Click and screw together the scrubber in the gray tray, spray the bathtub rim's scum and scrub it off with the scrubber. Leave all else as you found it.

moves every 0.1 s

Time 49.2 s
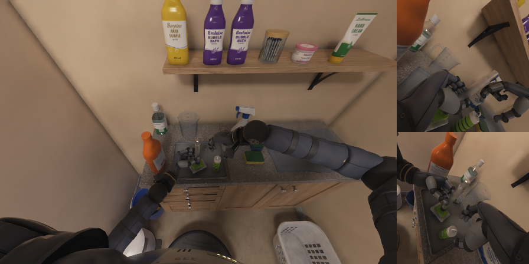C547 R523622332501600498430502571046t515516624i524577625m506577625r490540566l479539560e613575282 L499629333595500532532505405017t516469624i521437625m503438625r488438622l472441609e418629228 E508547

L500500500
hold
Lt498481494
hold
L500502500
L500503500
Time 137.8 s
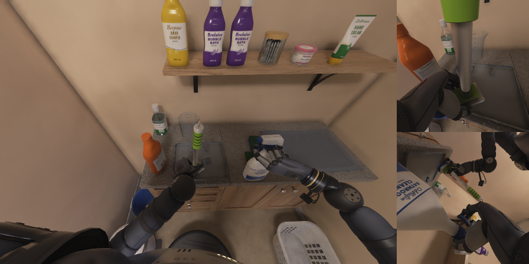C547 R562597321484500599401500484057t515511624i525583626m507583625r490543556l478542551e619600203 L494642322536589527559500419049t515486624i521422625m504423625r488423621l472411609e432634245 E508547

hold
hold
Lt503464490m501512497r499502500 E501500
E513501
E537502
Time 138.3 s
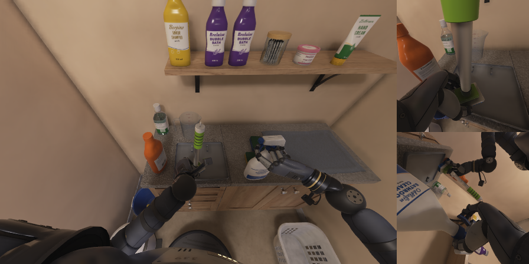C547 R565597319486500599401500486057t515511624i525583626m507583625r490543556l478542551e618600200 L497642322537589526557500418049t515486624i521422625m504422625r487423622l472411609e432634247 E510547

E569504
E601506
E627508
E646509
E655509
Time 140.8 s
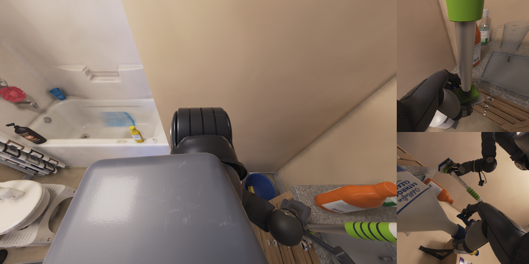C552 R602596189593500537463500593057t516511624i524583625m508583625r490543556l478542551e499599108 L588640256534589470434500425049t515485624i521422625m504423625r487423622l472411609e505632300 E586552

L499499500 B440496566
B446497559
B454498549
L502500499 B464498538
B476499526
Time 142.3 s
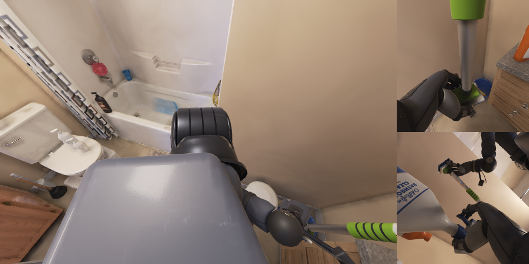C552 R602596189593500537463500593057t516511624i525583625m508583625r490543556l478542551e497598108 L588640256534589470434500425048t516485624i521422625m503423625r487423621l472411609e501632300 E586552

R499498501 B500499542
B500499546
B500499550
R499498501 B501499553
B501499556
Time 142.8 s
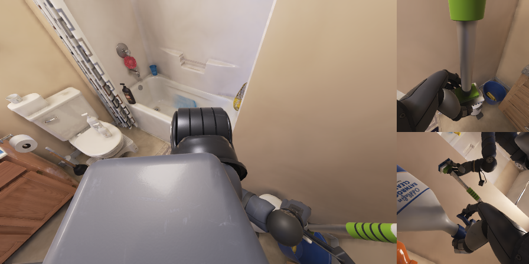C552 R602596189593500537463500593057t516511624i524583625m508583625r490543556l478542551e497598108 L588640256534589470434500425048t515485624i521422625m503423625r487423621l472411609e501632300 E586552

L499499501 B500499560
B500499564
B500499566
B501499569
B501499572
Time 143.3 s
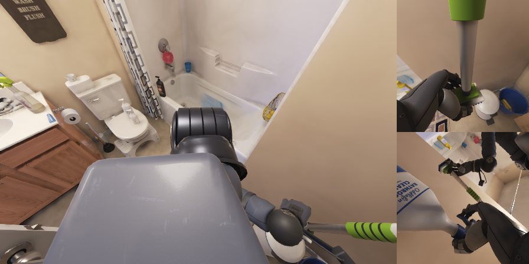C552 R602596189593500537463500593057t516511624i524583625m508583625r490543556l478542551e496598108 L588640256534589470434500425048t515485624i521422625m503423625r487423621l472411609e502632300 E586552

B501499575
B500499578
R499498501 B501499579
B501499581
L499499501 B501499583
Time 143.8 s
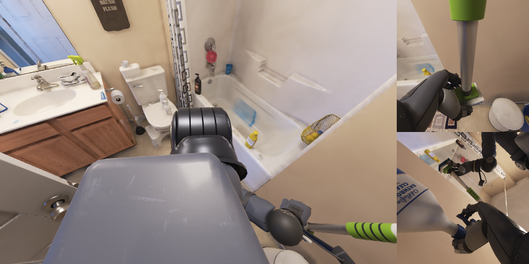C552 R602596189593500537463500593057t516511624i525583625m508583625r490543556l478542551e496598108 L588640256534589470434500425048t515485624i521422625m503423625r487423621l472411609e502632300 E586552

B501499585
B501499585
R499498501 B501499586
B501499587
B501499588
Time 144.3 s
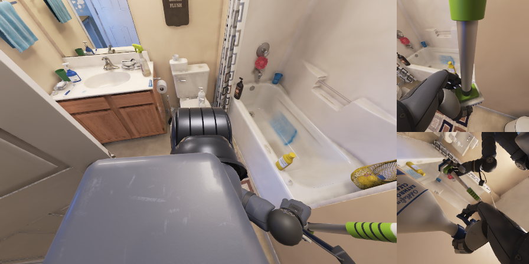C552 R602596190593500537463500593057t516511624i524583625m508583625r490543556l478542551e496598108 L588640256534589470434500425048t515485624i521422625m503423625r487423621l472411609e502632300 E586552

B501499588
B501499588
B501499588
B501498587
B502498586
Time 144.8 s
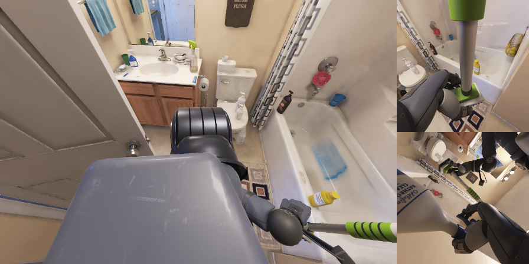C552 R602596190593500537463500593057t516511624i524583625m508583625r490543556l478542551e496598108 L588640256534589470434500425048t515485624i521422625m503423625r487423621l472411609e502632300 E586552

B502498585
B501498585
B501498584
B501498581
B501498579
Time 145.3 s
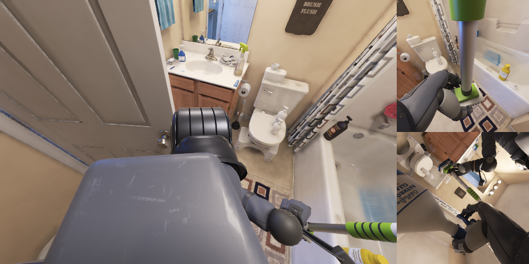C552 R602596190593500537463500593057t516511624i524583625m508583625r490543556l478542551e496598108 L588640256534589470434500425048t515485624i521422625m503423625r487423621l472411609e502632300 E586552

B501498577
B501498575
B500498572
R498498500 B500498569
B501498565
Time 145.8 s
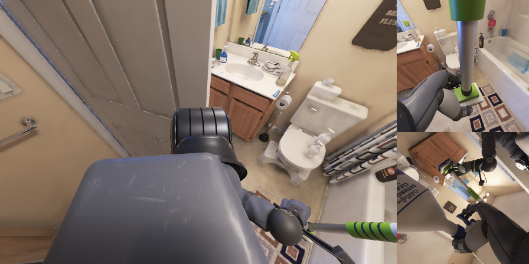C552 R602596189593500537463500593057t516511624i524583625m508583625r490543556l478542551e497598108 L588640256534589470434500425048t515485624i521422625m503423625r487423621l472411609e501632300 E586552

B501498563
Li498522495m501511497r501503500 B501498561
B501498557
L499499500 B501498552
B501498548
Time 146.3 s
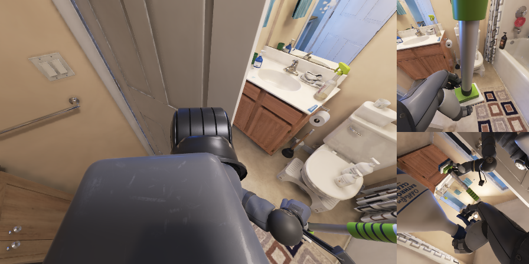C552 R602596189593500537463500593057t516511624i524583625m508583625r490543556l478542551e497598108 L588640256534589470434500425048t515485624i520422625m503423625r488423622l472411609e501632300 E586552

B501498544
B502498541
B502497537
B502497533
B502497529
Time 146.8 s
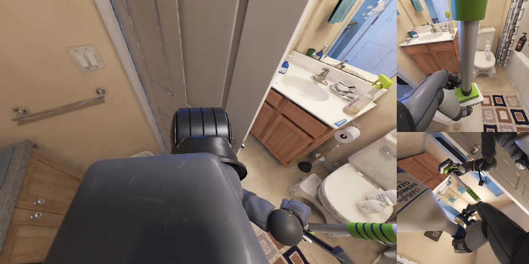C552 R602596189593500537463500593057t516511624i524583625m508583625r490543556l478542551e498598108 L588640256534589470434500425048t515485624i520422625m503423625r488423622l472411609e500632300 E586552

R498498499m499498500 L499499500 B502497524
L499499499 B502497520
B501497515
B501497510
B502497505
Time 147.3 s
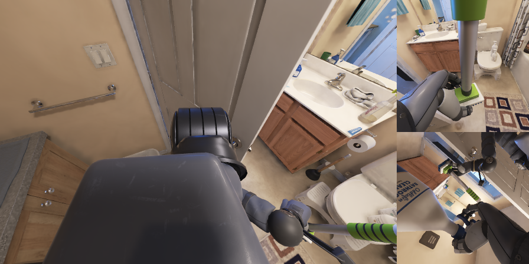C552 R602596189593500537463500593057t516511624i524583625m507583625r490543556l478542551e499598108 L588640256534589470434500425048t515485624i520422625m503423625r488423622l472411609e500632300 E586552

hold
hold
hold
hold
hold
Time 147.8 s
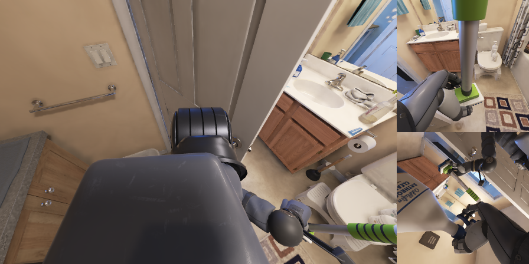C552 R602596189593500537463500593057t516511624i524583625m507583625r490543556l478542551e499598108 L588640256534589470434500425048t515485624i520422625m503423625r488423622l472411609e500632300 E586552

B500500500 E496501
E479501
E454501
E423501
E394502
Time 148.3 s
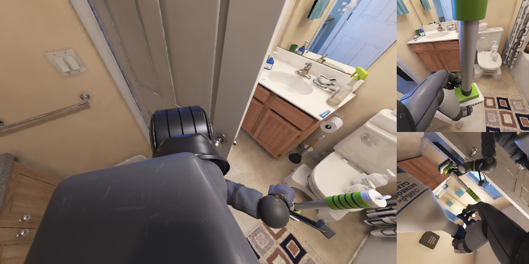C552 R608596212583500556444500583057t516511624i524583625m507583625r490543556l478542551e525598111 L581640274539589478451500413048t515485624i520422625m503423625r488423622l472411609e485632299 E574552

E369503
E350503
E339504
E335504
E340503
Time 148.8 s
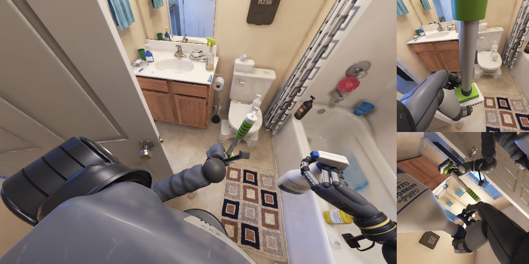C553 R588595298516500599401500516057t516511624i524583625m507583625r490543556l478542551e605598168 L523640320543589514530500405048t515485624i520422625m503423625r488423622l472411609e440632267 E527553

E352503
E372502
E397502
E428502
hold
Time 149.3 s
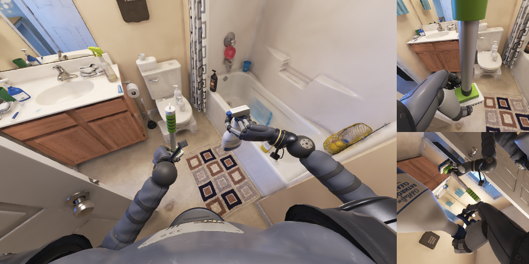C554 R535595336457500590410500457057t516511624i524583625m507583625r490543556l478542551e622598239 L469639318528589536579500439048t515485624i520422625m503423625r488423622l472411609e430632227 E492554

hold
hold
hold
hold
hold
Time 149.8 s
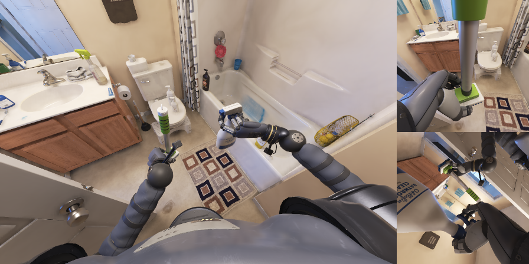C554 R531595337454500589411500454057t516511624i524583625m507583625r490543556l478542551e622598243 L466639317526589537581500442048t515485624i520422625m503423625r488423622l472411609e431632225 E490554

hold
B501500499
B508500495
B519500487
B531500481
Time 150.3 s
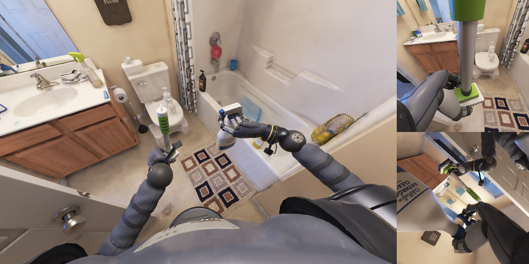C554 R531595338454500589411500454057t516511624i524583625m507583625r490543556l478542551e622598244 L466639317526589537581500442048t515485624i520422625m503423625r488423622l472411609e431632224 E490554

B541499477
B550499471
B557499465
B562499461
R501499500 L501499500 B565498456
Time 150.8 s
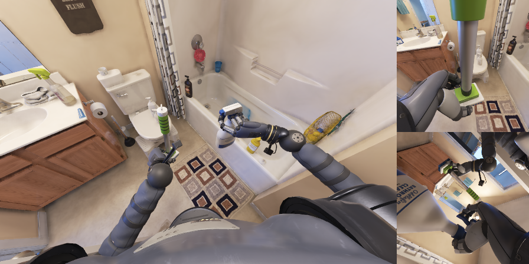C554 R531595337454500589411500454057t516511624i524583625m507583625r490543556l478542551e622598242 L466639317526589537581500442048t515485624i520422625m503423625r488423622l472411609e431632220 E490554

B566498454
B564498456
R501498498 B560498459
B554498462
B546499467
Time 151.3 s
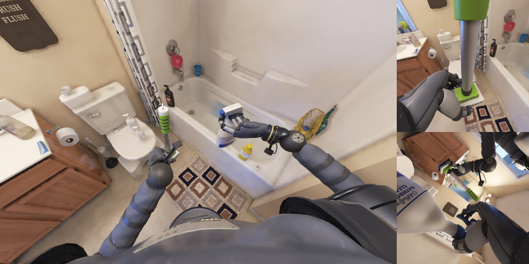C554 R531595337454500589411500454057t515511624i524583625m507583625r490543556l478542551e622597241 L466639316526589536581500442048t515485624i520422625m503423625r488423622l472411609e431632221 E490554

R500497497 B537499475
Li501522495r499503500 B526500481
B515500489
R499497496 L499498496 B505500493
B500500486
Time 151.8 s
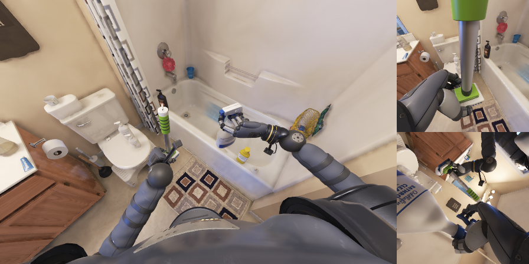C554 R531595337454500589411500454057t516511624i524583625m507583625r490543556l478542551e622597243 L466639316526589536581500442048t515485624i521422625m503423625r487422622l472411609e431632224 E490554

B498500472
R502498498 L501499499 B499500457
B500500446
B501500438
B500500431
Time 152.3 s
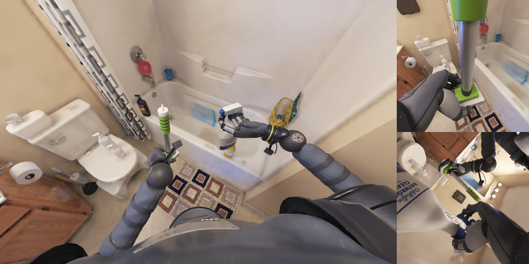C554 R531595337454500589411500454057t516511624i524583625m507583625r490543556l478542551e621598246 L466639317526589537581500442048t515485624i521422625m503423625r487422622l472411609e430632223 E490554

R500498498 L500499499 B500500427
B500500425
B500500426
L500499499 B499500430
B499500438
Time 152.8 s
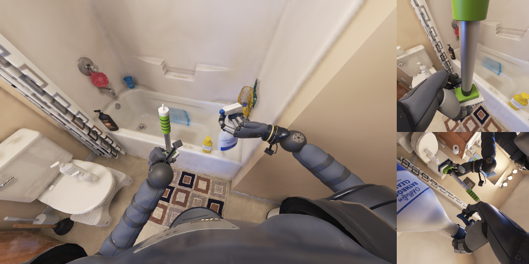C554 R531595337454500589411500454057t516511624i524583625m507583625r490543556l478542551e621598246 L466639317526589536581500442048t515485624i521422625m503423625r487422622l472411609e431632223 E490554

B500500447
B500500458
R498498500 B500500471
L498499499 B500500486
R498498499
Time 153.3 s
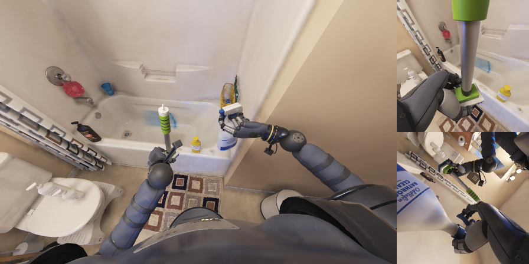C554 R531595337454500589411500454057t516511624i524583625m507583625r490543556l478542551e622597243 L466639317526589537581500442048t515485624i521422625m503423625r487422622l472411609e431632225 E490554

hold
hold
hold
hold
hold
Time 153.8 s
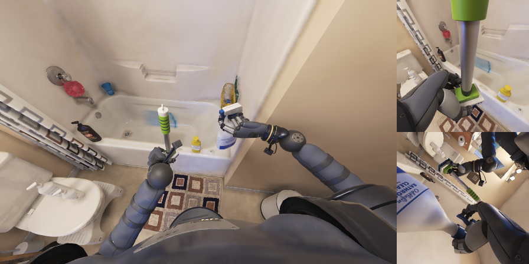C554 R531595337454500589411500454057t516511624i524583625m507583625r490543556l478542551e622598243 L466639317526589537581500442048t515485624i521422625m503423625r487422622l472411609e431632225 E490554

R500499499 L500500499
R499501499e501502501 L499503499e500503500
R499505499e501506501 L499506499e500507500
R500509499e501509501 L500509499e500511501
R500512499e502512501 L500512499e500514501
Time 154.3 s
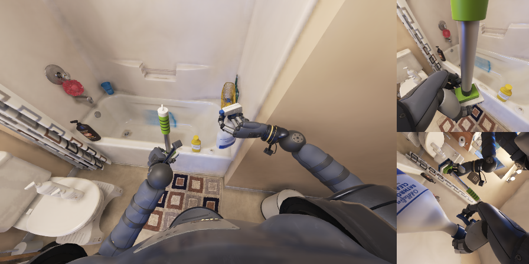C554 R531595337454500589411500454057t516511624i524583625m507583625r490543556l478542551e622597243 L466639317526589537581500442048t515485624i521422625m504423625r487422622l472411609e431631225 E490554

R500515499e502515501 L500516499e500518500
R500518499e501518501 L500519499e500520500
R500521499e500520500 L500522499e500521499
R500524499e499522499 L499525500e500521498
R500523499e499522499 L499525499e499521498
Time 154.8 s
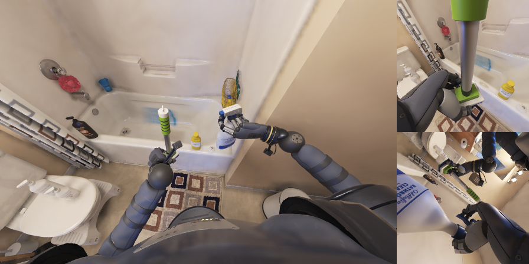C554 R531597337454500589411500454057t516511624i524583625m507583625r490543556l478542551e621597243 L466641317526589537581500442048t515485624i521422625m503423625r487422622l472411609e431630224 E490554

R500520499e501520501 L500521499t504464490i499522495m501511498r501504499e500521499
R500519499e501519501 L500520499e500521500
R500519499e502519501 L500520499e500521500
R499519500e502519502 L500520499e500521500
R499519500e501519502 L500520499e500521500
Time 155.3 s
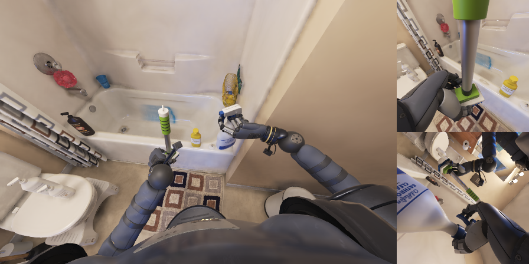C554 R531597337454500589411500454057t516511624i524583625m507583625r490543556l478542551e621598242 L466641317526589537581500442048t516485624i521422625m504423626r488423622l472411609e430631224 E490554

R500518499e502518501 L499519499e500521501
R500519499e502519501 L499520499e500521501
R500520499e501519501 L500520499e500521500
R500520499e501519500 L500520500e501521500
R500518499e502518501 L500519500e501521501
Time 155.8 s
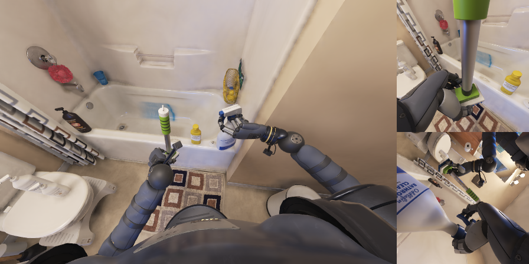C554 R531597337454500589411500454057t516511624i524583625m507583625r490543556l478542551e621598242 L466641317526589537581500442048t516485624i521422625m504423626r488423622l472411609e430630224 E490554

R500519499e501519501 L500520499e500521500
R500519499e501519501 L500520499e500521500
R500519499e502519501 L499520499e500521500
R500519499e502519501 L499520499e500521500
R500519499e501519501 L500520499e500521500
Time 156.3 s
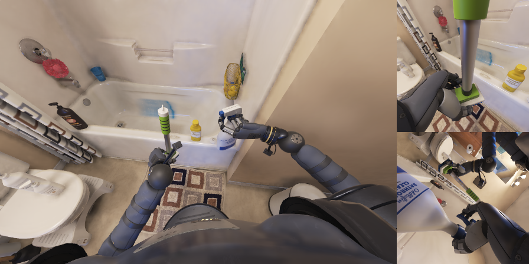C554 R531597337454500589411500454057t516511624i524583625m507583625r490543556l478542551e621598242 L466641317526589537581500442048t516485624i521422625m504423626r488423622l472411609e430630224 E490554

R499519499e502519502 L500519499e500521501
R499520499e501519502 L500520499e500521500
R500519500e501519501 L500520500e500521500
R500518500e502518501 L500520500e500520500
R500518499e501518501 L500520499e500520500
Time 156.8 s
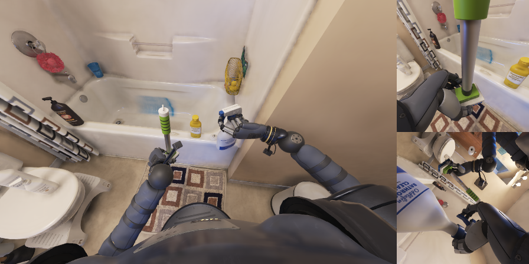C554 R531597337454500589411500454057t516511624i524583625m507583625r490543556l478542551e621598243 L466641317526589537581500442048t516485624i521422625m504423626r488423622l472411609e430631224 E490554

R500518499e502518501 L500519499e500520500
R500519499e501519501 L499519499t502464490r500503500e500521500
R500519499e501519501 L499520500e500521500
R500519499e501519501 L500520499e500521500
R500518499e502518501 L500519499e500521500
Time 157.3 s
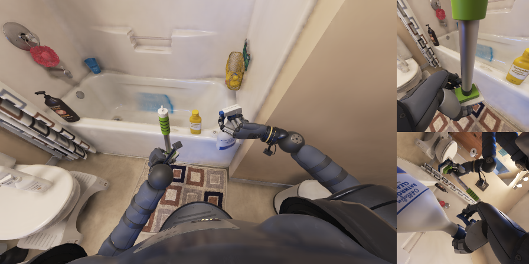C554 R531597337454500589411500454057t516511624i524583625m507583625r490543556l478542551e621598242 L466641317526589537581500442048t516485624i521422625m504423626r488423622l472411609e430630224 E490554

R500519500e502519501 L500520499e500521500
R500520500e501519501 L500521500e500521500
R500519499e501519501 L500520500e500521500
R500519499e501519501 L500520499e500521500
R499518499e502519502 L500519499e500521500
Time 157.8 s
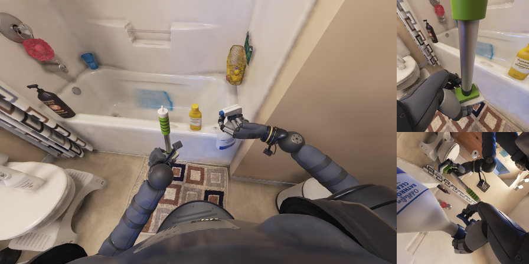C554 R531597337454500589411500454057t516511624i524583625m507583625r490543556l478542551e621598242 L466641317526589537581500442048t515485624i521422625m504423626r488423622l472411609e430630224 E490554

R499519500e502519502 L500520499e500521500
R500518499e502518501 L499519500e500521501
R500516499e503517502 L499517500e500521502
R500512499e504514503 L500513499e501520503
R500509500e503510503 L500510499e501515502
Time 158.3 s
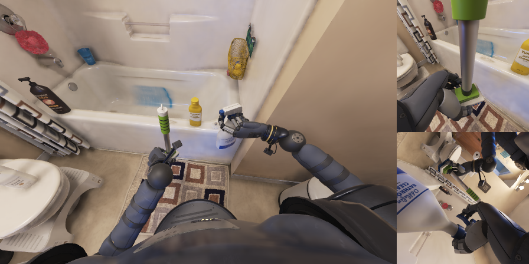C554 R531595337454500589411500454057t516511624i524583625m507583625r490543556l478542551e622597243 L466639317526589537581500442048t515485624i521422625m504423626r488423622l472411609e431631225 E490554

R500506500e501506501 L500506499e501508501
R500502499e501502500 L500503500e500503500
Re501500500
hold
hold
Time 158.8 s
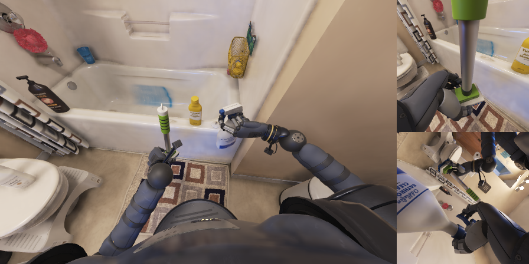C554 R531595337454500589411500454057t516511624i524583625m507583625r490543556l478542551e622598243 L466639317526589537581500442048t515485624i521422625m504423626r488423622l472411609e431632225 E490554

R500501499500501499500 L498499502
R499511499500506499500 L487497516501502499500
R498523499501511500500 L476495532501504499500
R497528499501514500500 L470494539501505498500e479494526
R497528499500515499500 L470494540501505498500e478493527
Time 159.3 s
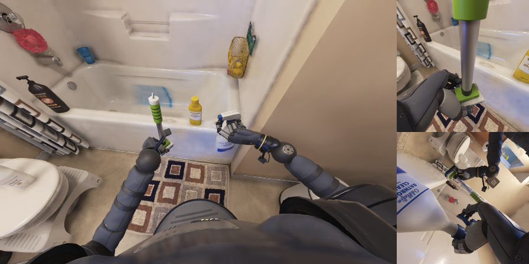C554 R531605337469500595405500469057t516511624i524583625m507583625r490543556l478542551e618602238 L456637330530588536578499437048t515485624i521422625m504423626r488423622l472411609e425631232 E490554

R495526500500514499500 L470494539502505498500e479492526
R492525502500514499500 L471494539502504499500e481491525
R487522505500514498500 L470493540502504499500
R484519507500514497500 L470493540501505498500
R483518510499514497500 L470494540501505498500
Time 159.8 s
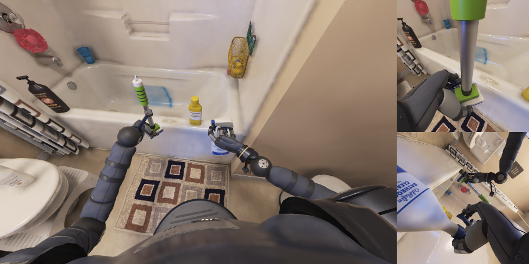C554 R525618340496500600400502496057t516511624i524583625m507583625r490543556l478542551e617604246 L441634352536587534571498430048t515485624i521422625m504423626r488423622l472411609e415625247 E490554

R481517511499514496500 L471494539502505498500
R478516511499514496500 L471493539502504499500
R477516511499514496500 L470493539502504499500
R477515511499513496500 L470494539502505498500e487480528
R478515512500513496500 L471494539501505498500e488478529
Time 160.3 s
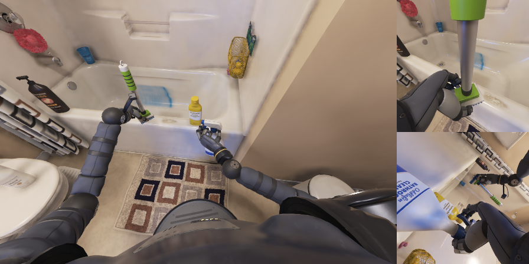C554 R515627347522501598403509521057t516511625i524583625m507583625r490543556l478542551e599619255 L425631374543584533565497424048t515485624i521422625m504423626r488423622l472411609e409617261 E490554

R478515512500514497500 L471494540501504499500e492477530
R477516512499514497500 L471494540502504499500
R477515512499513496500 L471494539502505499500
R478516511499513496500 L474494536501504499500
R480519510497512494500 L484496523501502500500
